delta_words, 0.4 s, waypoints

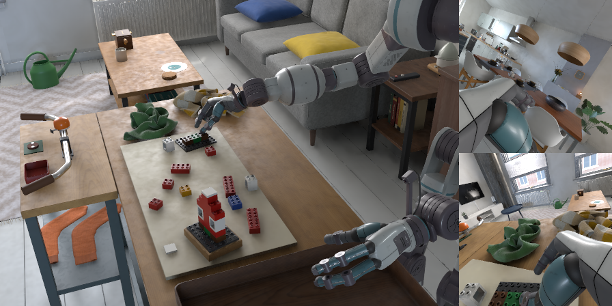R -145 981 1817, -63 70 -34, -45 3 89, 24, tips 30 28 153, 23 90 154, 9 55 92. L 163 743 823, -90 39 19, 29 22 93, 119, tips 21 14 152, 30 -130 154, 6 -130 154. Base. Camera 1030, -2 52 86, 100 4 0

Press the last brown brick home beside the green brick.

R right 2 down 9 away 5 tipaway 1 open 2t487498500i500500500m500500500 L left 2 away 1 tipaway 0t500500500 B500500500
